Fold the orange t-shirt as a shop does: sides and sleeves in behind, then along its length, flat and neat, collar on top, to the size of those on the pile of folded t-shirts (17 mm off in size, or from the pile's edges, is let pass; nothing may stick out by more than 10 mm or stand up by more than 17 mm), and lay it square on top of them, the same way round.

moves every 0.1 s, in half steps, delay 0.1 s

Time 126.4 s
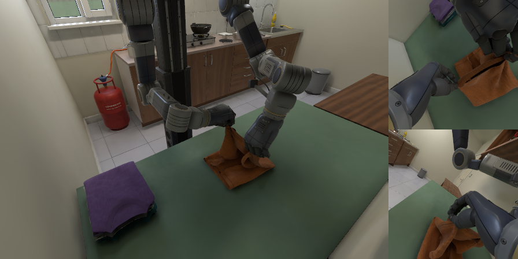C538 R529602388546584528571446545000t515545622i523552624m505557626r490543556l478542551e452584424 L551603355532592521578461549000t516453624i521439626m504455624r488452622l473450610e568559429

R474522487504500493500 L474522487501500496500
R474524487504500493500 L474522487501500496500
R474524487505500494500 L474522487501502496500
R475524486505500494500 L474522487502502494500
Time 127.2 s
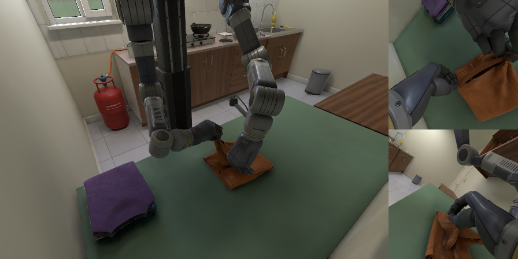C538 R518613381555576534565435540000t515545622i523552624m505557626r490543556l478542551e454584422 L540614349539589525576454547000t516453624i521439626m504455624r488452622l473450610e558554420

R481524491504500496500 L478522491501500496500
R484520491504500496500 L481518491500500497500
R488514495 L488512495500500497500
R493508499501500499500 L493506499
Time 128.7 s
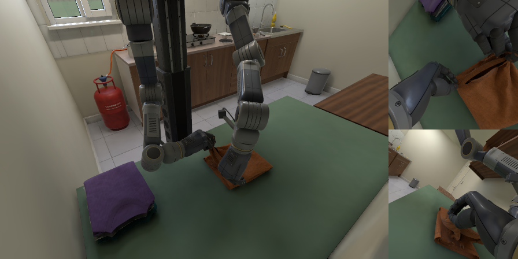C538 R513619378559572537561430538000t515545622i523552624m505557626r490543556l478542551e455584418 L534620345542587527573450546000t516453624i521439626m504455624r488452622l473450610e549548415

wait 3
R500504503 L502502504
R500516503e500516497 L502514504e500512497
R500530503e500534497 L500530503e498528496
R500536503e501542499 L500538503e498538496
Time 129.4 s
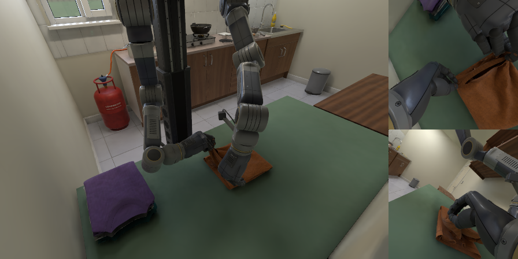C538 R513622378559572536561430538000t515545622i523552624m505557626r490543556l478542551e455585418 L534623346542587527573450546000t516453624i521439626m504455624r488452622l473450610e549549415

R501532501e501538499 L500532503e499534499
R502520504e500524497 L500518503e500522497
hold
hold
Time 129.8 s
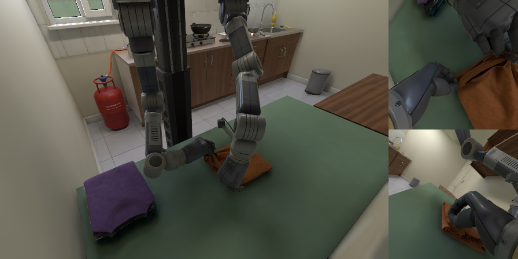C538 R513628378559572537561430538000t515545622i523552624m505557626r490543556l478542551e455593418 L534629345542587527573450546000t516453624i521439626m504455624r488452622l473450610e549557415

hold
hold
hold
hold
R499500501500500497500 L500498503
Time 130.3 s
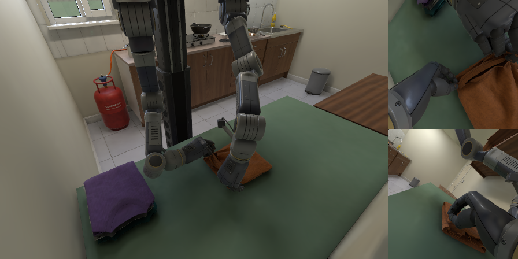C538 R513628378559572537561430538000t515545622i523552624m505557626r490543556l478542551e455593418 L534629345542587527573450546000t516453624i521439626m504455624r488452622l473450610e549557415

R497500500501500496500 L499498501
R496500499502500494500 L496498502
R493500499505500491500 L494498500
R490500499506498490500 L494498500499500501500
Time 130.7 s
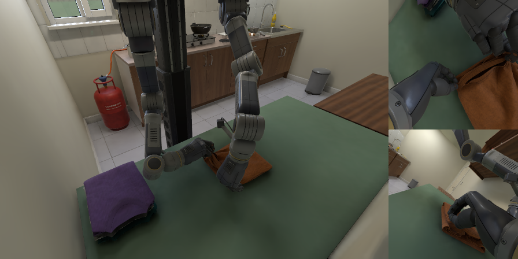C538 R512628378562569538558427536000t515545622i523552624m505557626r490543556l478542551e456593418 L533629345542587527573450546000t516453624i521439626m504455624r488452622l473450610e548557415

R490502496506498490500m500488494 L493496499
R490502496506500490500 L493496499499500501500
R493500499507500493500 L493496499
R494500500505500494500
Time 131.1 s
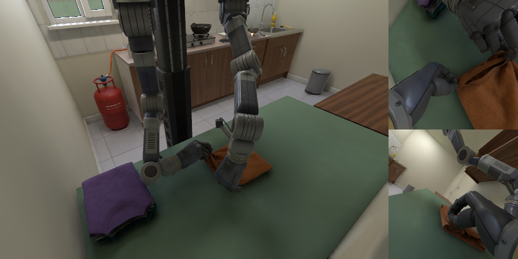C538 R510628377567561541552421533000t515545622i523552624m505557626r490543556l478542551e456593414 L532628344541587526574451546000t516453624i521439626m504455624r488452622l473450610e547556414

R494502500504500496500 L497500500
hold
L497502497500500500500
L499498499
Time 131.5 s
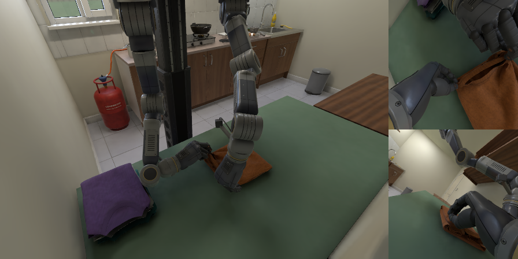C538 R510629377569559543550419531000t515545622i523552624m505557626r490543556l478542551e457593413 L531628344541587526574451546000t516453624i521439626m504455624r488452622l473450610e546555414

hold
hold
hold
hold
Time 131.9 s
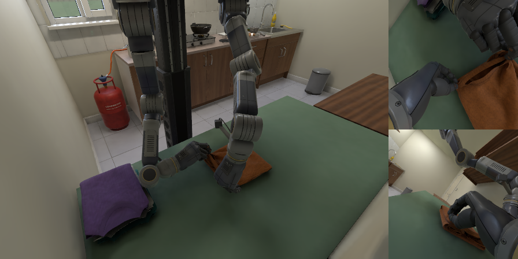C538 R510629377569559543550419531000t515545622i523552624m505557626r490543556l478542551e456593413 L531628344541587526574451546000t516453624i521439626m504455624r488452622l473450610e547555414

hold
hold
hold
R500504503 L500504503
R500510503e500512497 L500510503e500512500
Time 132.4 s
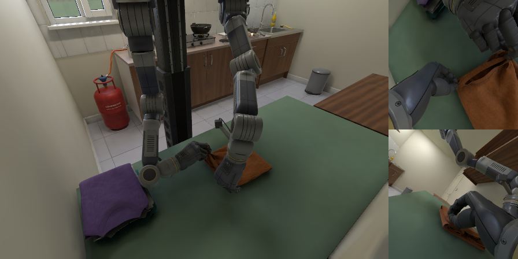C538 R510629377569559543550419531000t515545622i523552624m505557626r490543556l478542551e457593413 L531628344541587526574451546000t516453624i521439626m504455624r488452622l473450610e547555414

R500512503e500516500 L500510503e503518500
hold
hold
hold
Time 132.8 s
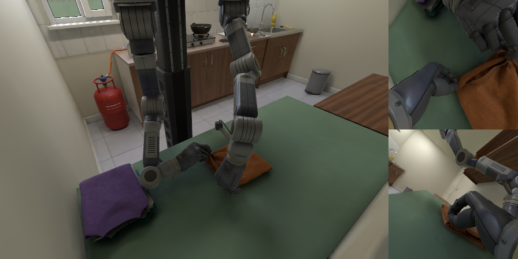C538 R510631377569559543550419531000t515545622i523552624m505557626r490543556l478542551e457595413 L532630344541587526574451546000t516453624i521439626m504455624r488452622l473450610e547558414

hold
hold
R500498503
hold
hold
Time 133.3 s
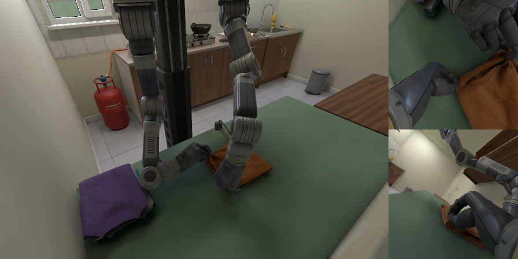C538 R510631377569559543550419531000t515545622i523552624m505557626r490543556l478542551e456595413 L531630344541587526574451546000t516453624i521439626m504455624r488452622l473450610e547557414

Rt502512495i499495498m501490495r500500501l500500501 Lt502483492i499513496m500502498r500499500l500498500
Rt501502499i500500499m501495497r500499504 Lt500495497i500508498m500495500r499494500l500496500
Rt500492502i501505501m501500499r500497505l501498505 Lt500509500i500504499m500492500r500492500l499491500
Rt499489502i501506501m500502499r500499505l501498507 Lt499513501i500502500m500490501r500492500l499489500
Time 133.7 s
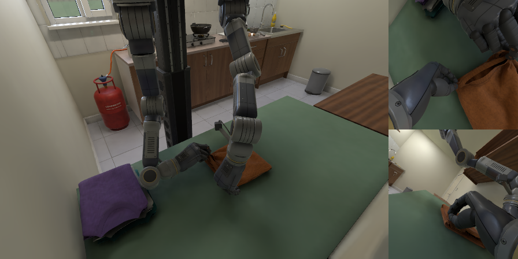C538 R510630377569559543550419531000t516544622i523554624m506557626r490542559l478541552e456595413 L531630344541587526574451546000t516453623i521439626m504452624r487449622l473448610e547557414

Rt499489502m500502500 Lt499514501m500489502r500493500l500493500
Rt499494501r500500502l500499504 Lt499508500l501496500
Rt500499500r500500502l500500502 Lt500502500
Rt500499500i500501500m500502500r500500502 Lr500499500
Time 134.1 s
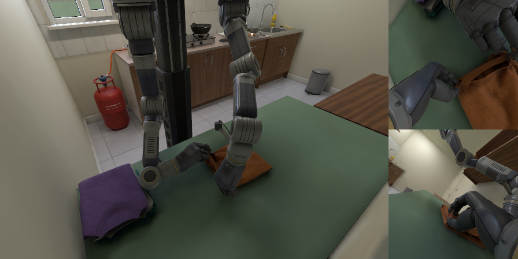C538 R510630377569559543550419531011t515534624i524559625m506559625r490541563l478539559e457595413 L531630344541587526574451546011t515467624i521441626m504441625r487440622l473438610e547557414

Rt500497500i500504500m500504500r500500502 Lt500503501i500496500m500496500r500496500l500496500
Lt500503500
Rr500499501
hold
hold
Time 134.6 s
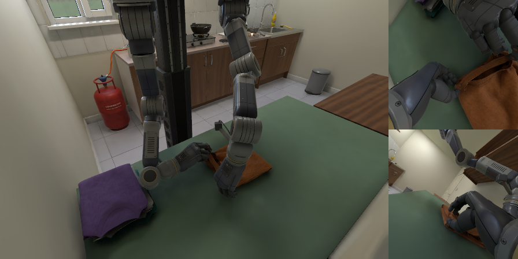C538 R510630377569559543550419531017t515531624i524563625m506563625r490540566l478539560e457595413 L531630344541587526574451546018t515470624i521437626m504437625r487436622l473434610e547557414

Rt500498500i500501500m500501500
Rt500495500i500504500m500504500 Lt500504500i500496499m500496500r500496500l500496500
hold
Li500497500
hold
Rt500496501i500502500m500502500 Lt500503500i500498500m500498500r500497500l500497500
Rt500495501
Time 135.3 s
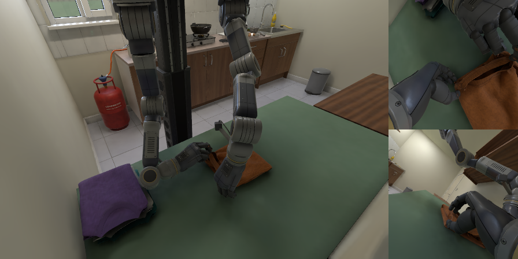C538 R510630377569559543550419531025t515527624i524567625m506567625r490540566l478539560e457595413 L531630344541587526574451546025t515473624i521433626m504433625r487432622l473430610e547557414

Rm500502500
hold
Rt501498500
Rt501500500
Rt500501500
hold
Rt500501500
hold
R499496501 L500494506
R496492499499500501500 L500488506499500501500
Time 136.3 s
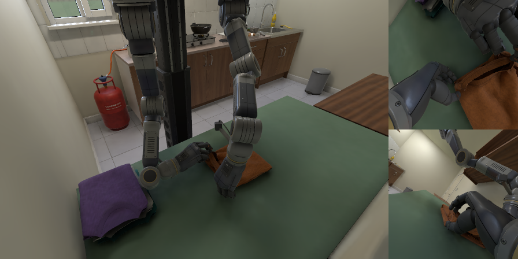C538 R510630377569559543550419531030t515524625i524569625m506569625r490540566l478539560e457595413 L531630344541587526574451546029t515476624i521431625m504431625r487430622l473428610e547557414

R490486496497500503500 L502480504497500503500
R487480494496500504500e486500501 L502470504496500504500
R484476494496500507500e479500503 L502464504496500504500
R483472493494502510500e483500504 L502462507496500507500
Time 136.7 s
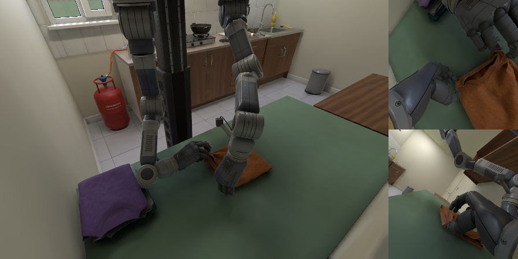C538 R508628375567561542552421533030t515524625i524569625m506569625r490540566l478539560e455595413 L531626344539589524575454547029t515476624i521431625m504431625r487430622l473428610e550560415

R484472491491502513500e491500508 L503464505494500510500
R485472492490504518500 L506470505492500512500
R487474494489504522500 L509474508491500513500
R488474495489504522500 L510472509491498513500
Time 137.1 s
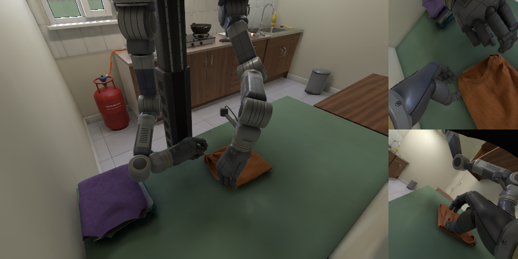C538 R504622373561570537560429536030t515524625i524569625m506569625r490540566l478539560e453595416 L532619344533592520578461549029t515476624i521431625m504431625r487430622l473428610e556563419

R488474495489506522500 L512474511492498515500
R488476495489506522500 L515476510492500515500
R488476495489504522500 L516478512491500513500
R490478496489504522500 L519478514491498513500
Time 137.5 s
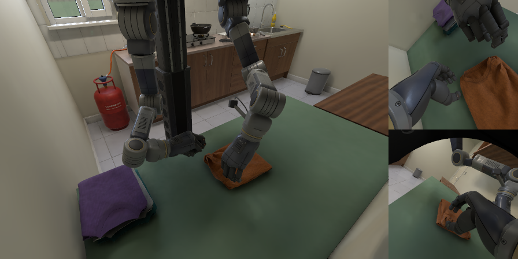C538 R500617371549583527573444539030t515524625i524569625m506569625r490540566l478539560e453595418 L534614346523596514581473552029t515476624i521431625m504431625r487430622l473428610e561568424

R491480498489504522500 L524480516491498513500
R494480498489504522500 L524482516491498513500
R496480499487506521500 L526486515492498515500
R496484499487506521500 L528488517492500515500
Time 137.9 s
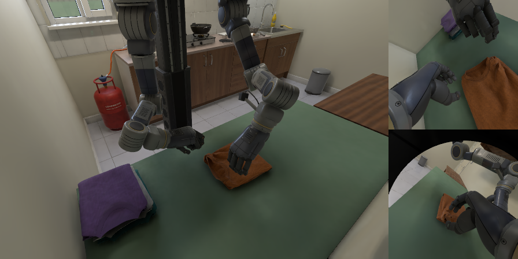C538 R498613369535592519583461541030t515524625i524569625m506569625r490540566l478539560e453595418 L538610348512599507583486554029t515476624i521431625m504431625r487430622l473428610e565572430

R497486500490504520500 L528492517492500512500
R499488501490504518500 L524494516492498509500
R499492501492502515500 L519496512495498509500
R500496503495500509500 L513498509498500506500
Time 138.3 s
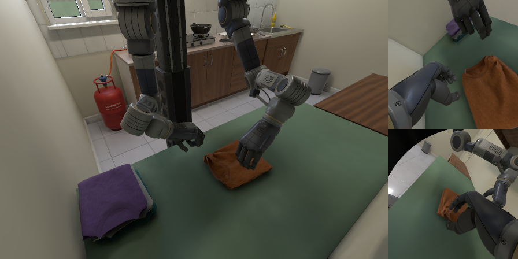C538 R497611368521597509589477540030t515524625i524569625m506569625r490540566l478539560e453595419 L544608351503600501583497555029t515476624i521431625m504431625r487430622l473428610e567576436

R500496503496500504500 L507500507
L503500503499500501500
hold
hold
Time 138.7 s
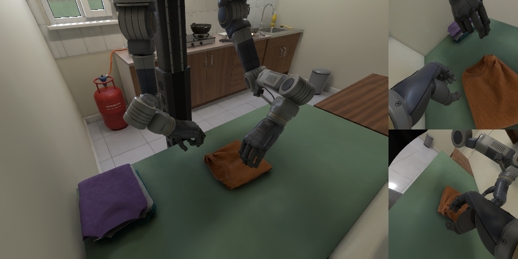C538 R497610368516598506590483540030t515524625i524569625m506569625r490540566l478539560e453595418 L546608352500600500583500555029t515476624i521431625m504431625r487430622l473428610e568577437

hold
hold
hold
L499498501
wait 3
Rt506503500i500506501m500501501
Rt530516497i501526499m500512503r500499508l500500501
Rt547536484i503553488m500546501r498511537l499501519
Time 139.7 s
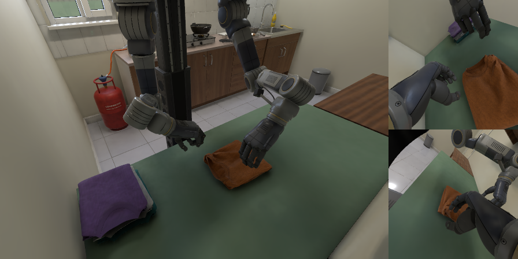C538 R497610368516598506590483540031t517524625i524570626m506570625r490540566l478539560e453595418 L546608352500600500583500555029t515476624i521431625m504431625r487430622l473428610e568577437

Rt544553467i502560476m499565489r494556553l491525542
Rt516559457i501544475m498559479r493599524l483570532
Rt490547464r495586496l483577506
Rt485526480i500508492l487551486
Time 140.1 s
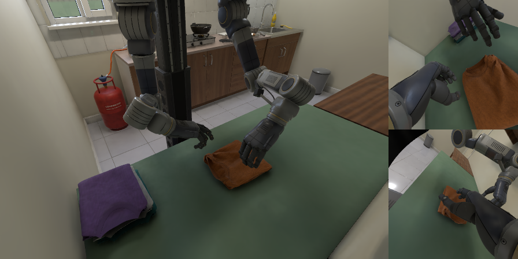C538 R497610368516598506590483540042t572578594i527635605m506635618r484595622l471568604e453595418 L546608352500600500583500555029t515476624i521431625m504431625r487430622l473428610e568577437

Rt491508495i500503496m499509491r500511491l498520486
Rt496502500r500507492l500507492
R501502501500502500500m500505495l501503497 L500500506
R504504501501506499500l500501498 L503500508499500501500i500499500m500499500
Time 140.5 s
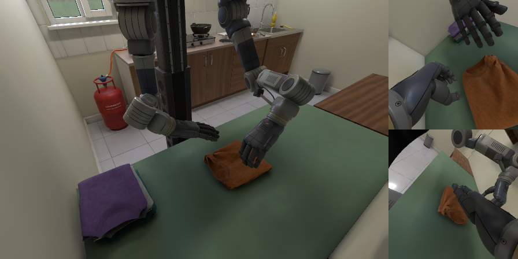C538 R497610368516598506590483540029t557603575i527643597m504652604r483641601l460622587e453595418 L546608352500600500583500555029t515476624i521431625m504431625r487430622l473428610e568577437

R507506501500512497500t499501499l500502497 L509502514496500504500
R511508499498516496500t501500499 L514502520493500507500
R516512500498520493500l500502497 L517504529494500510500t500501500i500499500m500499500r500499500l500499500
R517516499498524490500t501500500 L522506533492500512500
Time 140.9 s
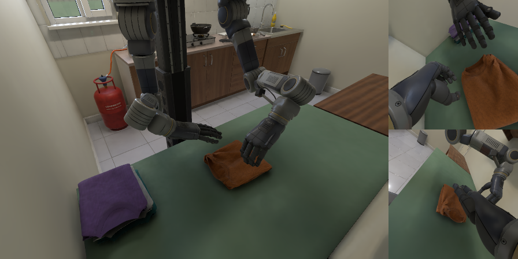C538 R498612368519598505592481533029t556604574i527643597m504653602r483645597l461621588e454595422 L547608354497600497583505555030t515476624i521430625m504430626r487430622l473428610e568579441

R520516499498526490500t499500500 L523508534491500513500t500502500i500499500m500499500r500499500l500499500
R520516499497526492500 L523508534491500513500
R520518499497526492500t500500501 L522506533491500513500i500499500m500499500r500499500l500499500
R520518499498528490500t498501500 L522506533491500513500
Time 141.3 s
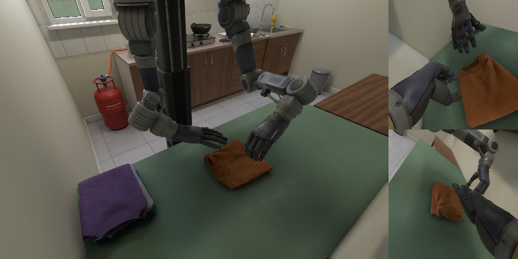C538 R503615367526597500596475515030t557603574i527643597m504653602r483645597l461621588e455594431 L552610361487599490582516555033t514477624i521429625m504429626r487429622l472427610e567584449

R520518499498528490500 L523508534492500512500t501501500i500499500m500499500r500499500l500498500
R520516499497526492500 L523508534494502513500
R520516499497526492500 L523508531492500515500t500502500i500499500m500499500r500499500
R520518499496526489500 L522508533491500513500t500501500
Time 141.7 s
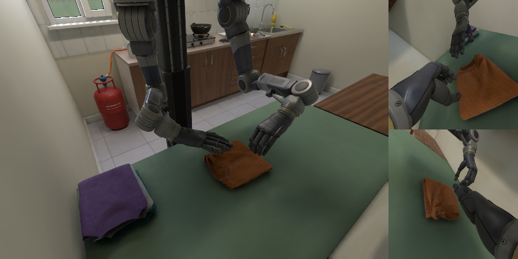C538 R508619366531595492595468495029t555604574i527643597m504653602r483645597l461621588e456592442 L557612367477596484580528553035t515478624i521428625m504428626r487428622l472425610e566587456

R520518499496526489500e513482543 L522508533491500513500t500501500i500498500m500498500r500498500l500499500
R520518499498526490500 L522508533492500512500t500501500
R514512499498520493500 L516506525495500509500
Re484496510 L506502511
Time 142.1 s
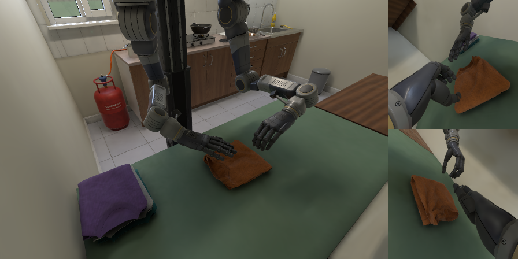C538 R512623365536592484589461477029t555604574i527643597m504653602r483645597l461621588e458588451 L562613374467592478576540551038t515479624i521426625m504426626r487426622l472424610e564589461

R500500500e470502498
Re471504493
Re473504495
R500500503500502500500e476500497 L502498504499500501500t500501500l500499500
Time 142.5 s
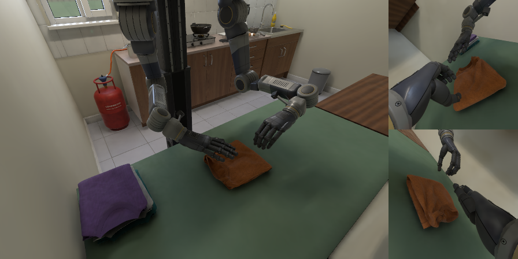C538 R513624365536591482588460474029t555604574i527643597m504653602r483645597l461621588e453588452 L563614375465591477576542551039t515480624i521426625m504426626r487425622l472424610e564590462

R510508501498514496500e485494511 L510502516495500506500
R518516500498522493500 L520508529492500512500t500501500i500499500m500499499r500499500l500499500
R521518500498526490500 L523508534491500513500
R521516497498528490500 L522506533491500513500t500501500i500499500m500499500l500499500
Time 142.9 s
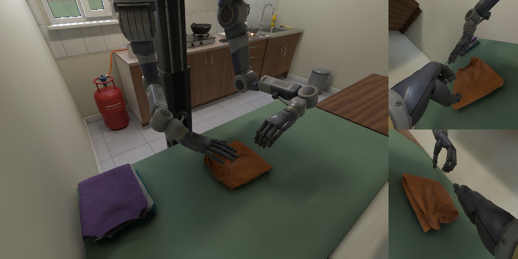C538 R516626364537590478584457466029t555604574i527643597m504653602r483645597l461621588e450587454 L565615378461588474573547549040t515481624i521426625m504426625r487425622l472423610e563590463

R520518499497526492500 L522508533492500512500
R520516499497526492500 L522508533492500512500t500502500i500499500m500499500r500499500l500498500
R521516497498528490500 L520508531491500513500m500499500
R520516499498526490500 L520508531491502513500i500499500r500498500
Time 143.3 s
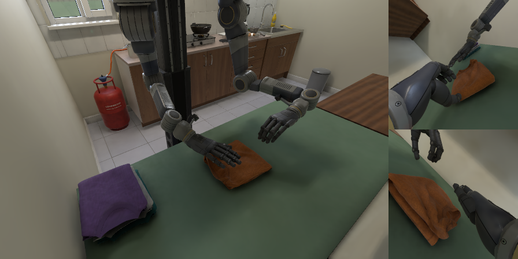C538 R520630363538587469572451451029t555604574i527643597m504653602r483645597l461621588e450584459 L570616385453582468568557546042t515482624i521425625m504425625r487424622l472422610e563591466

R517514499497522492500 L519508527494502510500
R514512499497518495500 L516504522495500509500
R510508498498514496500 L510504516496500507500
R506506500498510496500e479506484 L505502512497500503500
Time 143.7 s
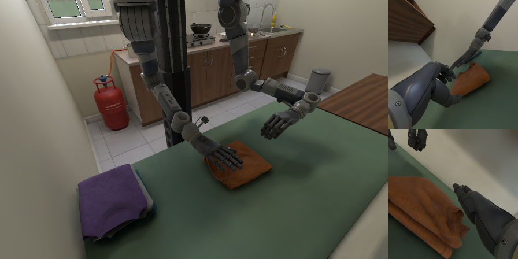C538 R525633362537585461559447440029t555604574i527643597m504653602r483645597l461621588e448584459 L574618391446576464563565542043t515483624i521424625m504424625r487423622l472421610e564591466

L502500507499500501500
hold
hold
hold
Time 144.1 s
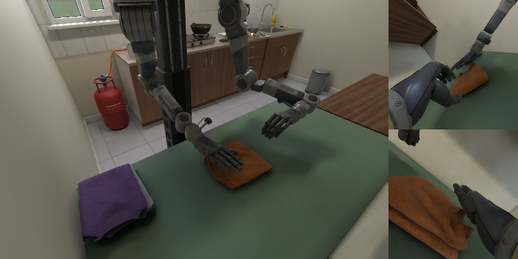C538 R526634362536584459556445438029t555604574i527643597m504653602r483645597l461621588e445585457 L575618392444574463562567541044t515483624i521424625m504424625r487423622l472421610e565591467

hold
R497500500
L496500499
R497500500
hold
L499498501
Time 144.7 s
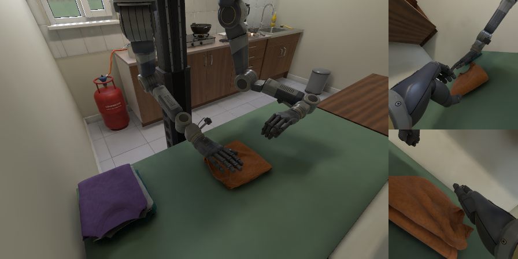C538 R525634362536584459556445438029t555604574i527643597m504653602r483645597l461621588e445585457 L575618392444574463562567541044t515483624i521424625m504424625r487423622l472421610e564591467

hold
Re496502496
Re485504490
Re482504487
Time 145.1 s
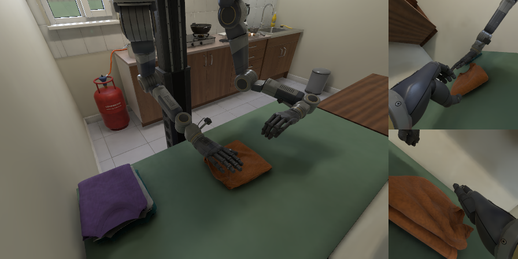C538 R525634362536584459556445438029t555604574i527643597m504653602r483645597l461621588e445585456 L575618392444574463562567541044t515483624i521424625m504424625r487423622l472421610e565591467

Re487504488
Re491502492
Re494502495
Re500500497
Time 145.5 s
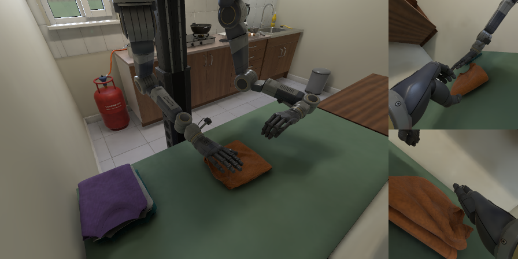C538 R525634362537584459556445438029t555604574i527643597m504653602r483645597l461621588e441586454 L575618392444574463562567541044t515483624i521424625m504424625r487423622l472421610e565591467

R499504501501500501500e506500502
R497508503503502503500e513500506
R497510503503502503500e519498512
R497512503503502503500
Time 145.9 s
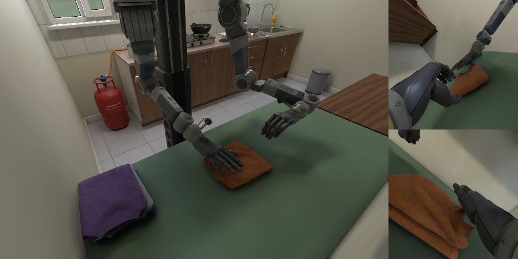C538 R525635362535585460556447437029t555604574i527643597m504653602r483645597l461621588e442586454 L575618392444574463562567541044t515483624i521424625m504424625r487423622l472421610e565590467

R497514500503502503500
R497516503504502504500
R497516503504504504500
R496518502504502504500
